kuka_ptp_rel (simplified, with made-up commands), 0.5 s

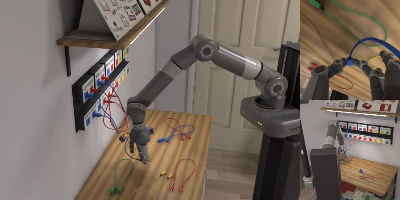R joints 12 55 -1 83 -14 57 63, 648 -130 859, -11 3 -99, -4 -100 -3, 13, tips 0 -19 175, 30 95 176, 0 17 177, -30 95 176. Torso joints 827. Base. Camera 1164 1232 1852, -34 -84 -42, -93 37 1

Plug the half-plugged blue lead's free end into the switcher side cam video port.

PTP_REL {A1 0.00, A2 -1.28, A3 -0.16, A4 2.14, A5 0.74, A6 -2.32, A7 1.04}
GRIP(0.3)
